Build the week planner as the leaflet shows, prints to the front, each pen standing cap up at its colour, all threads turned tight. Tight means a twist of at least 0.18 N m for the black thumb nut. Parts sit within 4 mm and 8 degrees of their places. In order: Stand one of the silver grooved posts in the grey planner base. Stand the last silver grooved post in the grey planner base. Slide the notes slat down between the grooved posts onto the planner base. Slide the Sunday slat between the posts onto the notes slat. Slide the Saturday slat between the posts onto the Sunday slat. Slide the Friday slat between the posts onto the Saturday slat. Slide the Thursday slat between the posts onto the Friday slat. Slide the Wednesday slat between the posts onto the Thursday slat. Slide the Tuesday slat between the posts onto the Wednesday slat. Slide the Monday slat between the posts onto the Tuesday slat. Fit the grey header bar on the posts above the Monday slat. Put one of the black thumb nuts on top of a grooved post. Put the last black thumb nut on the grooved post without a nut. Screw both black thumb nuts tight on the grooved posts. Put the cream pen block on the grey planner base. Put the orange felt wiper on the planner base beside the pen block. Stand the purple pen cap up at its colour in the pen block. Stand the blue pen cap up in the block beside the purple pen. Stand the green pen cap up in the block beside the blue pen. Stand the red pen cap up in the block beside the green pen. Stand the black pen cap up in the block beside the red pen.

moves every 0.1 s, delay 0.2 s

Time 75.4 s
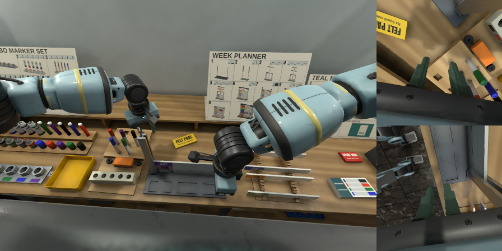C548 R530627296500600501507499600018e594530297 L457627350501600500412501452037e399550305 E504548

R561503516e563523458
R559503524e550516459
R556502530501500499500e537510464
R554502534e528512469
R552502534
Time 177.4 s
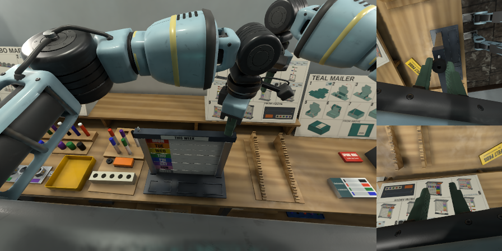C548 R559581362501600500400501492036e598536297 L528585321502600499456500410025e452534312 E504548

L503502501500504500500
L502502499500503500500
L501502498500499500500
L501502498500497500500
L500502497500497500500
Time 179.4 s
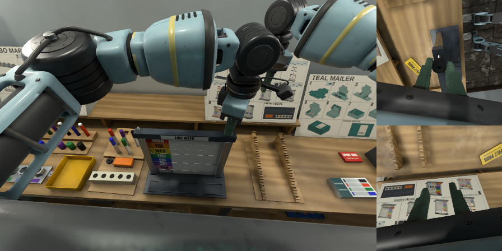C548 R559581362501600500400501492036e598536297 L528585321502600500456500410025e451535312 E504548

hold
L502502501501499500500
L502503501501497500500
L502502501500497500500
L501502501500500500500
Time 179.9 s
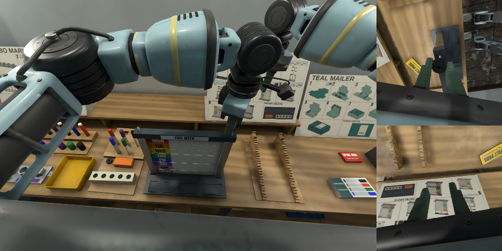C548 R559581362501600500400501492036e598536297 L528585321501600500455501411025e452535312 E504548

L502502500500503500500
L502502500500503500500
L502503500500500500500
L501502499500497500500
L501502498500497500500
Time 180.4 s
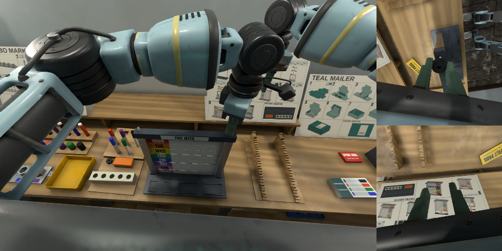C548 R559581362501600500400501492036e598536297 L529585322501600500454500411025e453535312 E504548

hold
L501502499500501500500
hold
hold
L501497500
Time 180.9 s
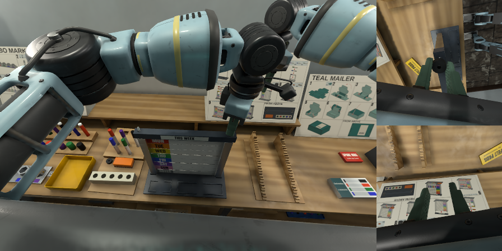C548 R559581362501600500400501492036e598536297 L529585321501600500455501411025e453535312 E504548

L501494500
L500495500
hold
hold
hold
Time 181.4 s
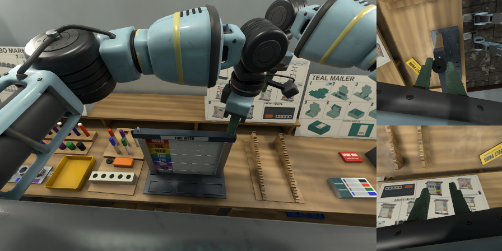C548 R559581362501600500400501492036e598536297 L529584321501600500455500411025e453534311 E504548

hold
L498498500500501499500
L495496499
hold
hold
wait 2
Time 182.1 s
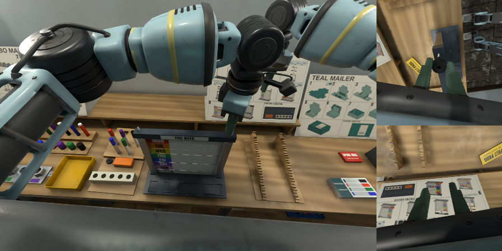C548 R559581362501600500400501492036e598536297 L528583321502600500454501411025e451534312 E504548

hold
hold
L502501500
L504502500500500501500
L505502499
L504502499500500501500
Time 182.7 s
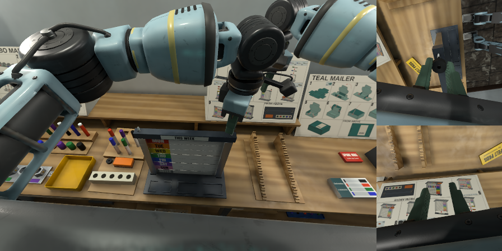C548 R559581362501600500400501492036e598536297 L528583321502600500454501411025e452534311 E504548

L502501500
hold
hold
hold
L500501500
L500502500
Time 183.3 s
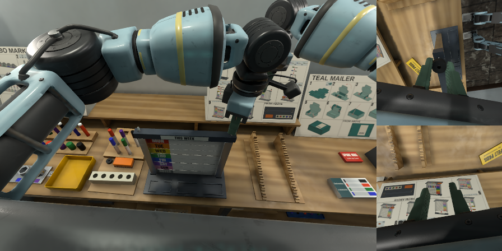C548 R559581362501600500400501492036e598536297 L530583320501600500454500411025e454534311 E504548

L500504500
L500505500
L500505500
L500505500
L500505500
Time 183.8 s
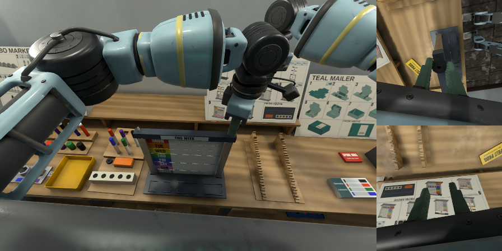C548 R559581362501600500400501492036e598536297 L530585320501600500454500411025e454535311 E504548

L500505500
L500505500
L500505500
hold
hold
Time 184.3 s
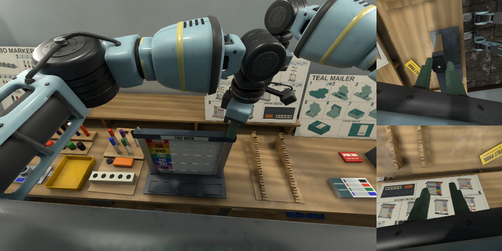C548 R559581362501600500400501492036e598536297 L530588320501600500454500411025e454537312 E504548

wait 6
L500500500500500500511
hold
hold
hold
L500494500
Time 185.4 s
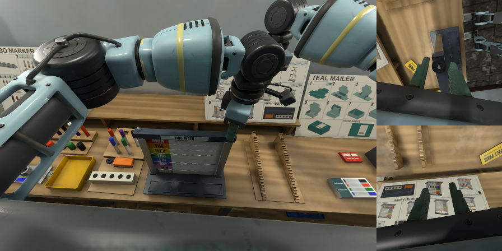C548 R559581362501600500400501492036e598536297 L530588320501600500454500411036e454537312 E504548

L500484500
L498477501500498500500
L493476503500496500500
L483484507500492499500
L472498513500487499500
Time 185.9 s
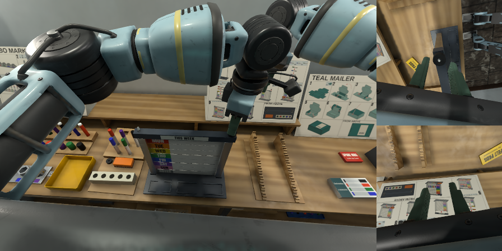C548 R559581362500600500400501492036e598536297 L529580321501600500457500410036e453533311 E504548

L461510518499481498500
L451517522499476498500e449508504
L445519525499473497500e444509501
L443519526499472497500e444511497
L443521525500472497500
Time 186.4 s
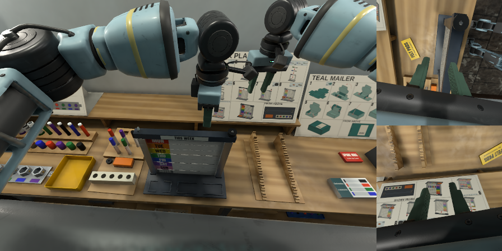C548 R559581362500600500400501492036e598536297 L506584331505600500493501400036e429535313 E504548

L443521523501472497500
L441521520501472498500
L440521516500471498500
L440521512501471497500e451509477
L439522507502471498500e452508473
